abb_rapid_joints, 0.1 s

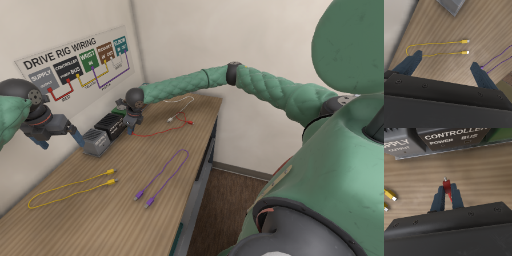R joints 83 29 -89 100 70 -73 43, 826 28 898, 29 17 -94, 51 -86 0, 15. L joints 86 58 -75 110 90 -91 9, 758 302 1052, 13 -12 -98, -68 -74 0, 110. Torso joints 629. Base. Camera 137 334 1485, 52 -57 -64, -74 -67 0
T_ROB_R: MoveAbsJ [82.8,28.8,-89.0,99.9,69.6,-73.5,42.9], vmax, fine, tool0;
T_ROB_R: g_MoveTo 15.1;
T_ROB_L: MoveAbsJ [85.7,58.2,-74.9,109.8,89.8,-91.3,8.6], vmax, fine, tool0;
T_ROB_L: g_MoveTo 110.0;
Set_torso [628.7];
Set_base [0.0,0.0,0.0];

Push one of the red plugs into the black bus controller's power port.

T_ROB_R: MoveAbsJ [82.0,25.0,-90.0,94.6,67.4,-72.7,47.3], vmax, fine, tool0;
T_ROB_R: g_MoveTo 0.0;
T_ROB_L: MoveAbsJ [85.7,58.2,-75.0,110.0,89.7,-91.2,8.8], vmax, fine, tool0;
Set_torso [630.7];
